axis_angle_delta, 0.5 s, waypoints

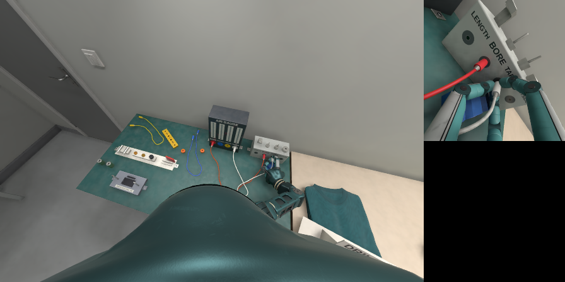R 438 -383 850, 94 -26 -22, -14 -89 43, 5, tips 0 -7 150, 16 9 150, -6 3 148. Base. Camera 98 -4 1598, 55 -4 -83, -7 -100 0

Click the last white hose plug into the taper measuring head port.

position: -1.2 0.4 0.0; rotation: 0.27 0.96 -0.11 10.3; gripper: 3.0; thumb: 0.0 -1.5 0.3; index: 0.2 0.2 0.4; middle: -1.7 1.0 0.5
base: 0.0 0.0 0.0
